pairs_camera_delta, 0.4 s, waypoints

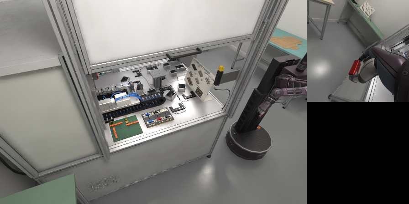R 858 103 1366, 0 73 68, -82 39 -42, 25, tips 13 13 104, 13 63 105, 6 38 53, -8 36 47, -18 35 43. Base. Camera 1252, 0 -72 -69

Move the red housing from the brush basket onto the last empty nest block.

position x=+0 y=-1 z=+0 rotation rx=-0.1 ry=+0.0 rz=+0.0 grip=-15 thumb thumb_x=+1 thumb_y=+15 thumb_z=-2 index index_x=+1 index_y=-14 index_z=-3 ring ring_x=+0 ring_y=-1 ring_z=+0 little little_x=+1 little_y=-1 little_z=+1 | base forward=+77 left=-62 turn_left=-6.2
